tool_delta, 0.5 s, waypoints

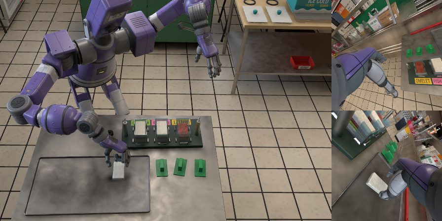R -162 1147 854, 1 93 -36, 100 0 4, 35, tips 15 12 124, 15 81 125, 7 44 74, -10 40 66. L 185 887 1165, 0 100 0, -50 0 87, 96, tips 15 12 123, 21 -106 124, 4 -106 125, -13 -107 122. Base. Camera 2019, 2 70 71, 100 -3 0

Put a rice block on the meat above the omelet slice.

R510500528500499500491t500506500i500492500m500500500r500500499 L500500500 B500500500
